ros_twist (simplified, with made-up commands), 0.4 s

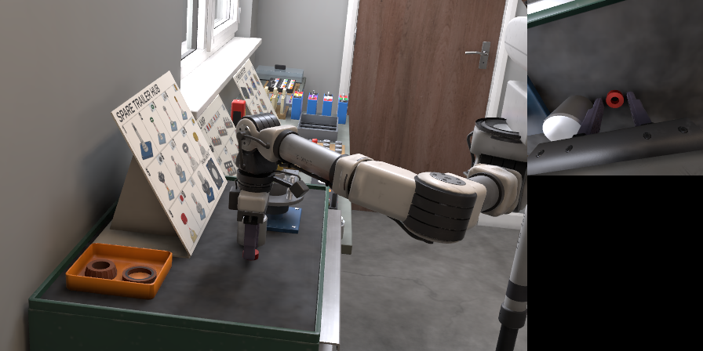R 698 104 21, 0 0 -100, -1 100 0, 42. Base. Camera 582 1265 567, 8 -94 -33, -99 -11 7

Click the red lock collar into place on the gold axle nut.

twist: {linear: {x: 0.000, y: 0.000, z: -0.008}, angular: {x: -0.01, y: 0.00, z: 0.00}}
gripper: {position: 0.002}
cmd_vel: {linear: {x: 0.000, y: 0.000}, angular: {z: 0.000}}
